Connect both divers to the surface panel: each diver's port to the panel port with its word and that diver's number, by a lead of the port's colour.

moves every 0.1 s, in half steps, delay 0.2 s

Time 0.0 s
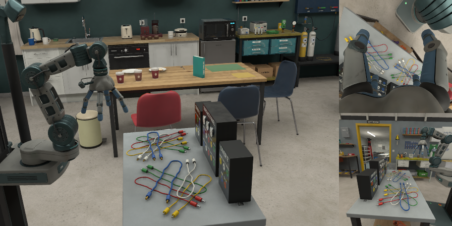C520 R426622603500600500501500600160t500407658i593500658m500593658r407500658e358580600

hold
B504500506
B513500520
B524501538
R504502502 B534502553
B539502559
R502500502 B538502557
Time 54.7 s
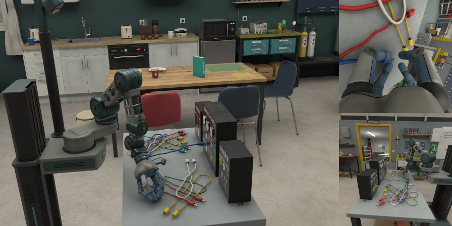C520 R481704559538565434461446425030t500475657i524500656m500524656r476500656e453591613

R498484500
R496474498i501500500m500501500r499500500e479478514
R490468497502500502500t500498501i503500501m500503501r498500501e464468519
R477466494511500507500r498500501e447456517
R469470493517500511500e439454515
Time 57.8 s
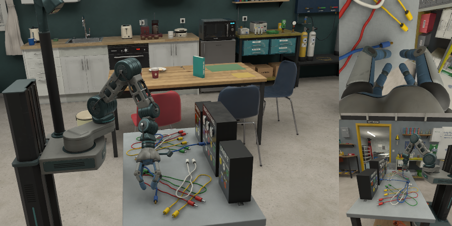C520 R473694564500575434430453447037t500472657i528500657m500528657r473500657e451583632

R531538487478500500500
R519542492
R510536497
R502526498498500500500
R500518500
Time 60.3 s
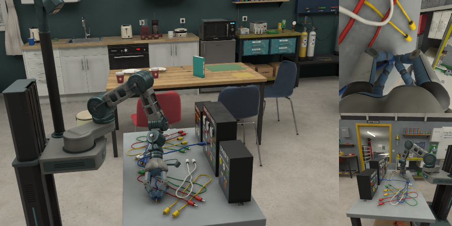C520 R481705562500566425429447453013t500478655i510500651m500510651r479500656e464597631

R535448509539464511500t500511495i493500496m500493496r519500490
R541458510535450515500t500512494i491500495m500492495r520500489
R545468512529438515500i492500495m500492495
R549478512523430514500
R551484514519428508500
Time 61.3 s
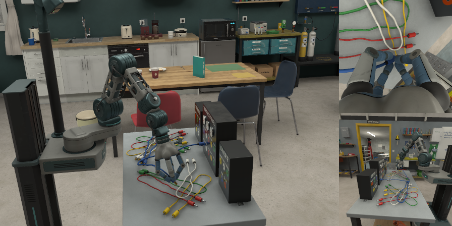C520 R501688569526594476508473404012t500478655i510500650m500510650r479500656e447576620

R568508516498432478500
R576512517495438468500
R580518519494446460500
R580520515498464458500
R575520513504480457500
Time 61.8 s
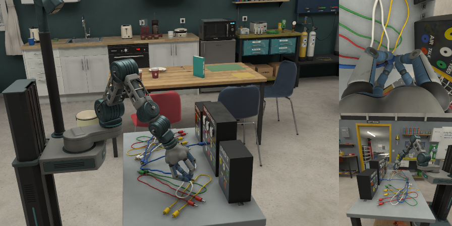C520 R519690574549587498558466426012t500478655i510500650m500510650r479500656e451581608

R561516511507490463500
R545510506505498471500r521499489
R531504505503500484500
R522502504
R514502503500500498500t500509496i496500497m500495497r517499490
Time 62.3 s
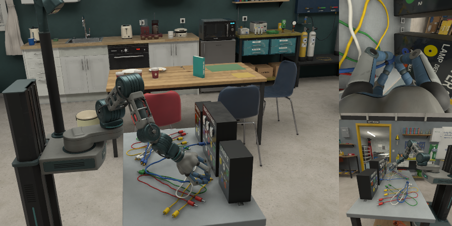C520 R537694577574567510556447436012t500478655i510500650m500510650r479500656e457593593

R508502501t500504498i503500501m500502501r510499495
R504500502t500502500i505500503m500505503r507499497
Rt500503499r507499496
Rr507499497
Ri501500500r507499497
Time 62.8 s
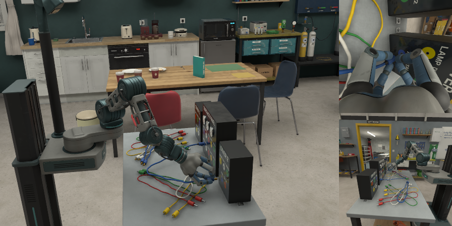C520 R541694578576565510554446436015t500478655i512500651m500511651r479500656e459595593

Rr507499497
Rr507498497
Rr507498497
R504500500t500506498i498500499m500498499r510498496
R516498501501500506500t500511495i491500496m500491495r516498492
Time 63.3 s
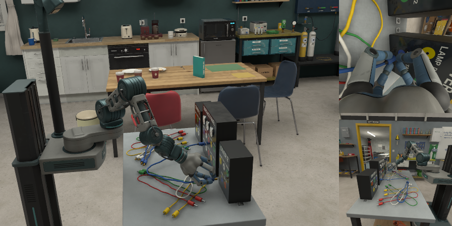C520 R541694578576565510554446436019t500477656i515500653m500515653r479500656e459595593

R528496502499498510500i491500495r517498492
R526496502499498508500t500514494i489500494m500489494r520498490
R516498503t500512495i492500496m500492496r519498491
R510500501500500502500i494500497m500494497r517498492
R510500501498500502500r517498491
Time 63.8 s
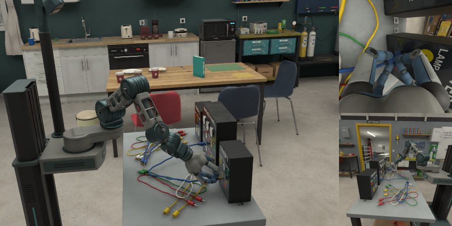C520 R546694578572568510557448436013t500478656i510500651m500510651r480500655e462595595

R510498501498500504500r517498491
R510496501499500506500r517498491
R508498501t500515493i490500494m500490494r522498488
Rt500518491i486500491m500486491r526498485
Rt500521489i482500488m500482488r530498482
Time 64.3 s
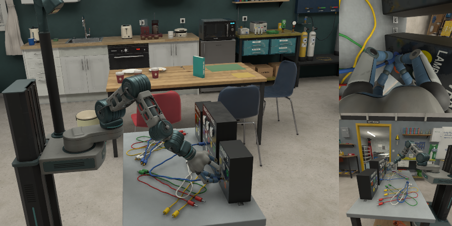C520 R548693578570571509559450437013t500478656i510500651m500510651r480500656e464594597

Rt500523487i479500485m500479485r533498478
R506498501t500528482i473500478m500473477r539498470
R512498501500498500500t501529482i472500477m500472477r540498469
R516498501500496502500m500472476r540498469
R516500503500500496500r540498469
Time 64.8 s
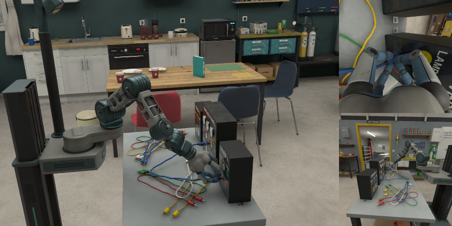C520 R548694579569571509560451437011t500479655i508500650m500509650r481500655e464594597

R512502503501506490500t500522487i479500483m500478483r532498478
R506500503499504494500t500508496i492500495m500492495r512499494
R502500502500498502500t500499500i501500500m500501500r499500500
Rt500497500i503500500m500503500r497500500
Rr498500500
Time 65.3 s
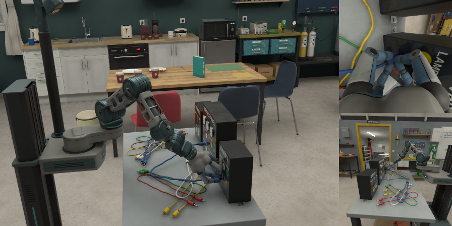C520 R549694579570570509558450436013t500478656i509500651m500509651r480500655e464595597

R500498500
R498492500m500501500
R494484499500500498500e489492507
R488478497500500496500t500496502i508500507m500508507r496500502e483492508
R474480496499500494500
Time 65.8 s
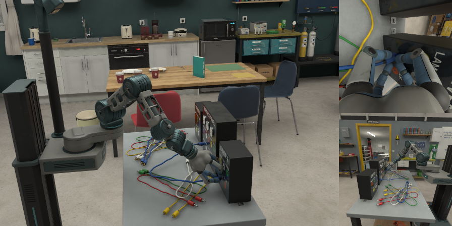C520 R549693579570571510559450436019t500475656i512500651m500512651r477500656e464594597

R459488496501500490500i506500506
R453506494501500490500i499500502m500499502
R455522494501500492500i496500500m500496500
R472536497501500494500i495500500m500495500
R488540497i495500500m500495500
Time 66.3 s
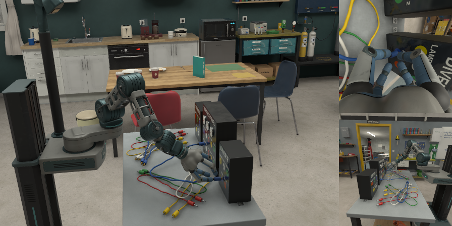C520 R540691578575566510555446436029t500471658i518500658m500519658r473500658e458592596

R500532498i495500500m500495500
R504522502i495500500m500495500
R506512501i495500500m500495500
R508510501i501500500m500495500
R510508503i501500500m500494500
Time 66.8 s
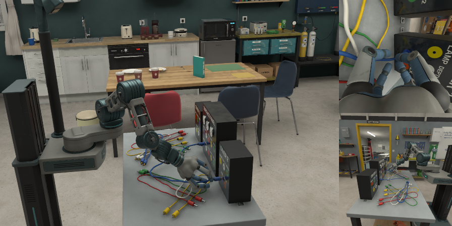C520 R538697577577563510554445436022t500471658i512500658m500512658r473500658e458598591

R512506503i502500500m500493499
R516506505m500492499
R521504508t500507497i492500496m500489493r510500496
R525504512500496502500t500520491i472500482m500473480r529500485
R531504513500490500500t500530483i459500466m500460463r543500470
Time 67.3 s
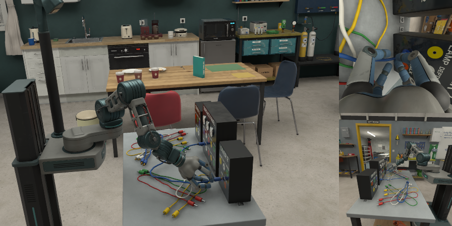C520 R539698577576564510554446436016t500471658i513500657m500506658r473500658e459598591

R537502513500486500500t500528482i456500461m500457458r538500470
R539502515500484500500t500524485i457500462r530500476
R540500518500494498500t500523486i458500464r528500478
R540500522500510496500m500457459
R541500526500524496500
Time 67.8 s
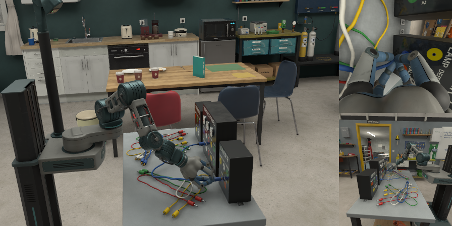C520 R540697577574565515559447440005t500481653i510500655m500505656r490500650e460599589

R541502526500528498500
R540504524500514498500
R540504519500494496500
R537504515500484496500
R533504513500484498500
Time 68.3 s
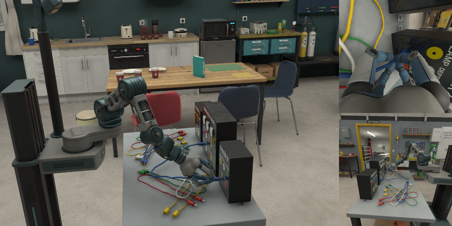C520 R540697578576565503549446431005t500482653i510500655m500506656r490500650e461596596

hold
R533504515502494498500
hold
hold
R523500512
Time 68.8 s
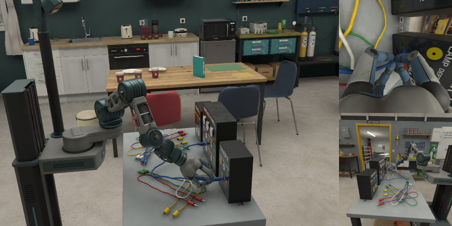C520 R540697578576565509554446435005t500482653i510500655m500506656r490500650e460598592

R513498509
R509500507
hold
R517500513
R528500518
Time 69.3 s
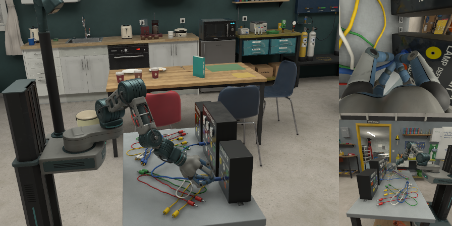C520 R540697577576564510554446436005t500482653i510500655m500506656r490500650e460597592

R534498519
R538496519500496498500
R533502513500480500500
R531504511500466498500
R525510510500472498500
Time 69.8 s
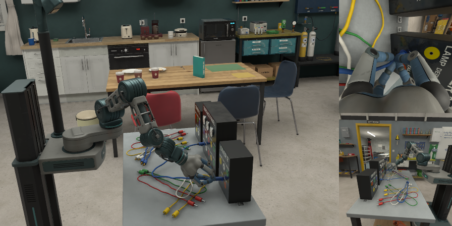C520 R541696577576565509554446435005t500482653i510500655m500506656r490500650e460597592

R521512514500490498500
R524514522500514500500
R528512526500532500500
R529508530500538500500
R529504530500538500500
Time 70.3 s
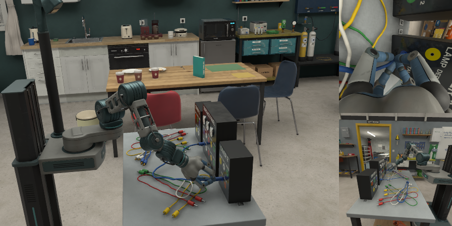C520 R541697577575564515558446439005t500482653i510500655m500506656r490500650e461599588

R526502524500524500500
R524498518500504498500
R527500514502480498500
R531504513502466500500
R529506513502474500500
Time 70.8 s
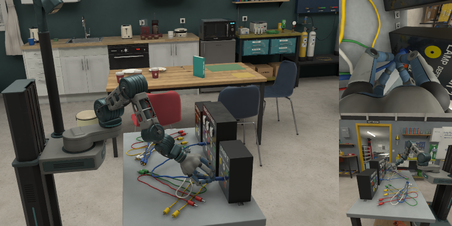C520 R541696578576564498544445429005t500482653i510500655m500506656r490500650e461595599

hold
R526506518500494498500
hold
hold
R515502511t500522486i459500464m500458460
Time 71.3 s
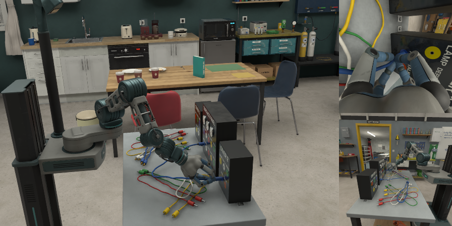C520 R541696577576565509554446435005t500482653i510500655m500506656r490500650e461597592

R506500501t500515492i470500477m500470474r519500488e494506505
R500500498t500502500i495500495m500498493r499500501e492504503
R494498501t500492504i515500502m500519501r484500507e496498496
R488492499t500490504i519500502m500523501r481500507e492490497
R481482494500500502500t500490503i520500503m500519502r481500507
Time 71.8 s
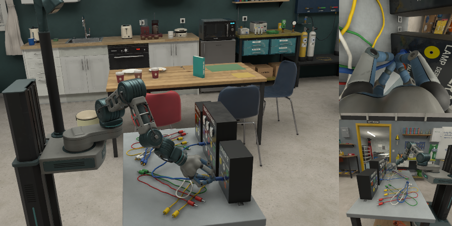C520 R541696577576564510554446436009t500480654i511500655m500508656r489500651e459598592

R469472493497500514500t500495502i510500502m500510502r491500503
R461466489495502531500i503500501m500503501r498500501
R450454478496510545500i499500500
R441446469497520553500t500501500
R446452457502538550500t500502499
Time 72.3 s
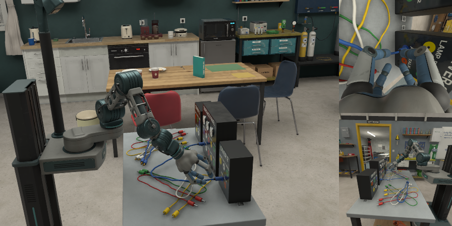C520 R533690575566575508561453436039t500470658i529500658m500528658r471500658e456590596

R458468454506554540500
R473490448504566528500
R483510447503570516500
R492534453500562504500
R498552460496550496500
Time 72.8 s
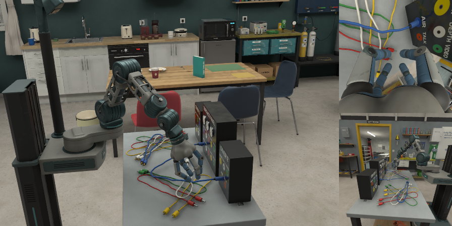C520 R521682562536593490540475412037t500472657i529500657m500528658r472500658e453580608

R502558476491528493500
R501550490491510495500
R500532496496502496500
R500514498
R500504498
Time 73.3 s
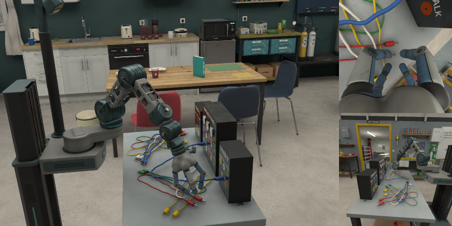C520 R520695555534591476512471405037t500472657i529500657m500528658r472500658e459585606

hold
hold
R507502505493500493500
R513502513489502487500
R516504517486502481500
R515506513484500477500
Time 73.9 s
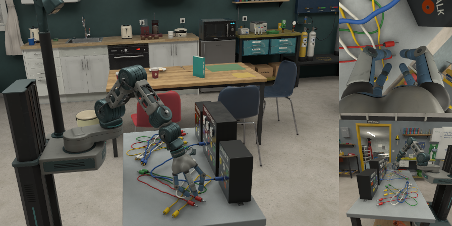C520 R521696555536590475511469406037t500472657i529500657m500528658r472500658e459586606

R511508509482500476500
R511512511482502476500e501524514
R513520513484502477500
R513530513488500483500
R509534507493500491500
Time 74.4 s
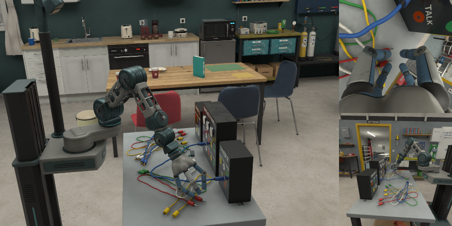C520 R525697557552576462502454411037t500472657i529500657m500528658r472500658e459589610

R504530504
R502522502
R500516500
R500508498
R498506500t500506500i494500500m500493500r506500500
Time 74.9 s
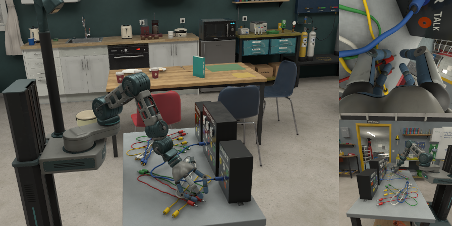C520 R527705559558569457498449414037t500472657i529500657m500528658r472500658e462596609

R498508500t500511500i488500500m500487499r512500500
R496508502t500511500i488500500
R496508502t500504499i494500498m500493498r506500498
R498510502t500512494i486500493m500486493r517500492
R498512502t500518491i480500488m500479488r526500486
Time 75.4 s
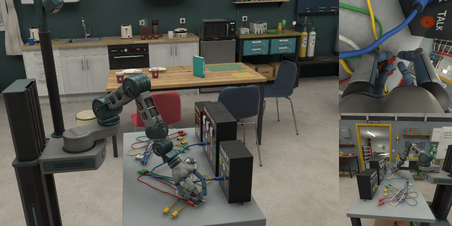C520 R527706559558569457498449414021t500478659i520500658m500519657r478500659e463597608

Rt500519491i480500489m500480489r527500486
R498510502i486500492m500486492
hold
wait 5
R498496502505500506500t500519491i485500491m500485491r528500485
R498480502509500509500t500519490r529500484
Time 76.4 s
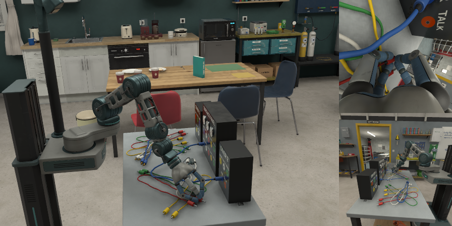C520 R526706559558569457498449414010t500480658i510500653m500509653r479500658e463597608

R498456498513498515500t500517492i487500493m500488493r526500487
R494438499516494519500t500511495i495500497m500495497r519500491
R490432499514478527500t500513494i492500496m500492496r521500490
R486436501515462531500t500515493i490500494m500490494r524500487
R488452501510444527500t500516492i487500492m500487492r527500485
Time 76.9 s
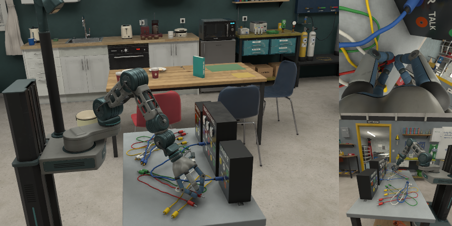C520 R526698560552578464504456410009t500481657i510500654m500509653r478500659e459589610

R494474503505432516500t500518491i485500491m500485491r529500484
R511496507500428500500i484500490m500484490r530500483
R529510507499432484500t500518491
R549520510501452470500
R561526509505472461500
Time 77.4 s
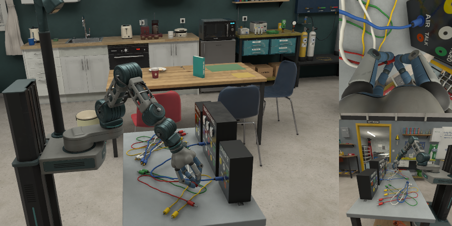C520 R523689561546588490549466420008t500481657i510500653m500508653r478500659e455583602

R557520509507488463500
R543514508505496471500e509546469
R531506505503498484500
R525502506
R516500501t500513494i491500495m500491495r523500488
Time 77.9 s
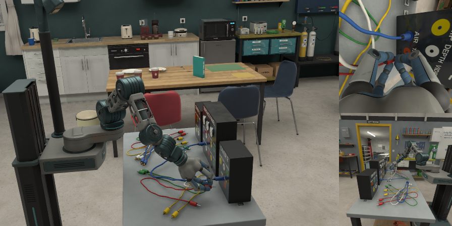C520 R538694564569572509559451436008t500481657i510500653m500508653r478500659e458595588

R508500499t500509497i497500499m500498499r517500493
hold
R502500502t500509496m500497498r517500492
hold
hold
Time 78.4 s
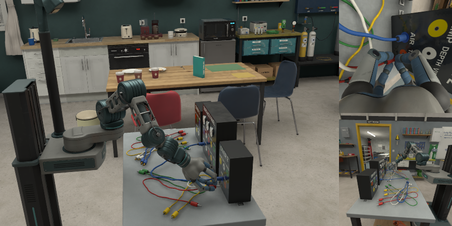C520 R541694565571570509558449437010t500481658i511500654m500509654r477500659e460597587

hold
R514496503500500502500t500513493i490500494m500491494r523500488
R529494505499498506500t500516492i487500492m500487492r527500485
R527496506i486500492m500487492r528501485
R516498503
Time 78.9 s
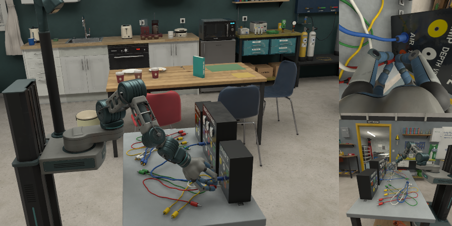C520 R543694565571570510558449436009t500481658i511500654m500509654r477500659e460597588

R510498501500502502500
R510498503
R510498503498500504500
R510498499499500506500
R506498499
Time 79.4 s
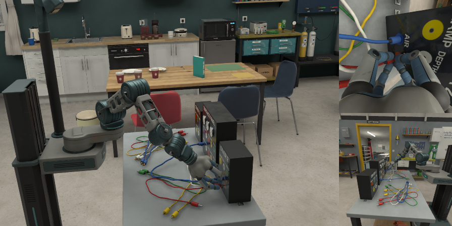C520 R547693566568572509560451437008t500481657i510500654m500508653r478500659e463597590

Rt500517491i485500490m500486491r530501483
Rt500520489i481500487m500482487r534501479
Rt500522487i477500484m500478484r538501475
R504500500t500527483i471500477m500471477r545501467
R512498501500496502500t500531480i467500472m500467473r549500462
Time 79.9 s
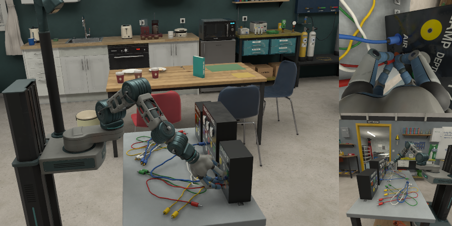C520 R548693566566574509562453437008t500482657i510500653m500508653r478500659e464597590

R520498500t500532478i465500469m500466470r550500459
R520500502500500496500t500531479
R516502505499506490500i466500470m500468471
R506500503499504494500t500521487i475500481m500478482r540500472
R504500502500500500500t500504497i497500497m500500498r517500490
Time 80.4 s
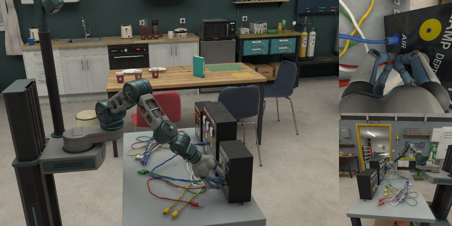C520 R550693566565575510563454438004t500484656i510500653m500507652r478500659e466598590

R502500500500498502500t500491502i515500504m500518505r498500498
R502498500t500489502i516500504m500519505r496500498
R500496500t500490502i516500505
R502492502t500493501i516500505m500516505r497500499
R502484504500498496500t500499501i515500505m500515505r499500500
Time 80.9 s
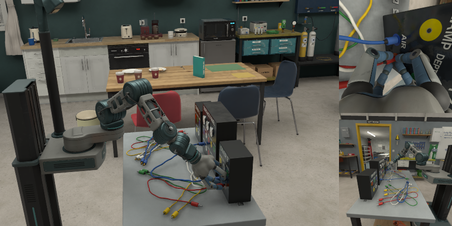C520 R550693566566574509562453437018t500477657i514500653m500514653r475500658e465597590

R498474502499500494500t500505500i505500504m500505504r504500500
R482476500501500490500i501500503m500501503
R465488495503500484500t500507499
R453510490503500484500t500506500i495500500m500495500r505500500
R453524492503500486500t500505500i494500500m500494500
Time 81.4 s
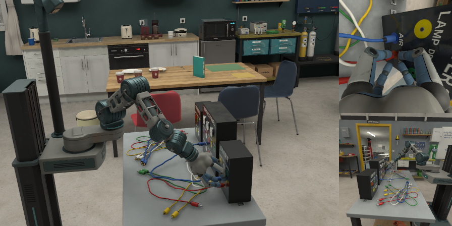C520 R548689566569572509560451437028t500475658i523500658m500523657r476500657e462595590

R470536497501500492500t500505500i494500499m500494499r505500500
R488540499t500506500i494500500m500494500r505500500
R500534500t500505500i494500500m500495500r505500500
R504524500t500505500i495500500m500495500r505500500
R506512499t500505500i494500500m500495500r505500500
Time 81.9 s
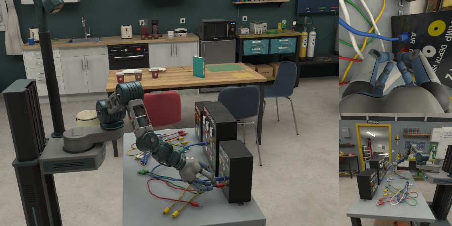C520 R539695565576564510554446436013t500483658i516500657m500516657r482500657e458599584

R508506501t500506500i494500500m500495500r505500500
R510504501t500501499i493500499m500494499r506500499
R512502503500500500500i497500499m500493499r505500499
R517502507m500492498r503500498
R523502508t500516492i479500487m500480488r521500488
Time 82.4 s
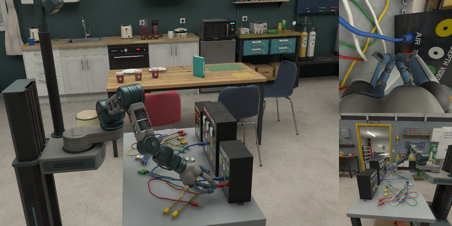C520 R540698564576564510554446436006t500487659i512500659m500512659r484500659e459601583

R529500511500496500500t500528483i462500471m500464472r537500473
R533498513500492500500t500536474i451500455m500454456r547500458
R539500513500486498500t500534475
R545500514500484496500i452500456r543500461
R542500518500494498500r542500461
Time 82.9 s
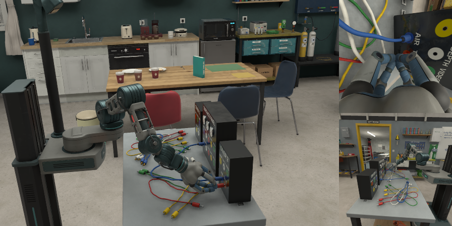C520 R541698565575565511556447437002t500489657i511500658m500510658r490500657e460601583

R536498523500508498500
R537500527500522496500
R537500527500528496500
R538502525500514496500
R538502519500494496500
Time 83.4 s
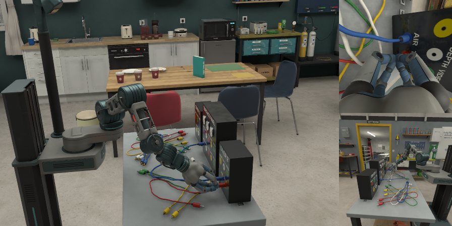C520 R542697565575565509554447434001t500489657i510500658m500509658r491500656e461600585

R535502515500482496500
R531502511500482496500
hold
hold
R532502517500496498500
